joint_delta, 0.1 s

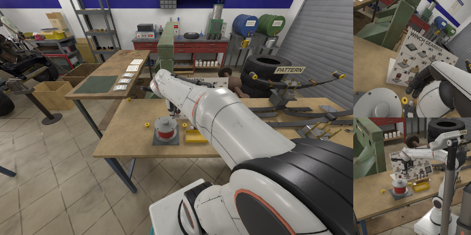R joints 2 -17 123 -51 60 48, 505 -99 184, 1 -1 -100, 66 -75 2, 26, tips 21 43 176, 34 90 178, 9 91 178, -14 57 94, -31 56 84. Torso joints 438. Base. Camera 16 121 650, 66 -31 -69, -42 -91 0

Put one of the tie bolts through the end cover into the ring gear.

R563476523571414394493t500505499i499496499m500496499r500500499l500500500
